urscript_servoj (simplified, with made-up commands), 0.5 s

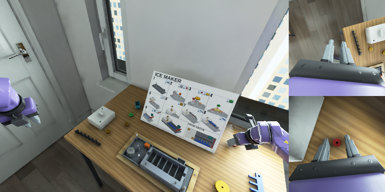R joints 68 46 105 76 52 74 -14, 654 -265 19, 34 15 -93, 39 -92 0, 43. L joints 122 120 87 129 22 136 3, 311 548 231, 23 29 -93, 78 -62 0, 21. Torso joints 692. Base. Camera 131 29 639, 73 27 -63, 34 -94 0
right: servoj([1.1846, 0.7985, 1.8242, 1.3334, 0.9125, 1.2948, -0.2425])
right: rq_move(138)
left: servoj([2.1222, 2.0944, 1.5107, 2.2541, 0.3865, 2.3733, 0.0557])
left: rq_move(198)
set_torso([0.692])
set_base([0.000, 0.000, 0.0000])

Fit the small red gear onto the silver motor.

right: servoj([1.2128, 0.8079, 1.8196, 1.3551, 0.9038, 1.3271, -0.2406])
right: rq_move(255)
set_base([0.000, 0.000, -0.0006])
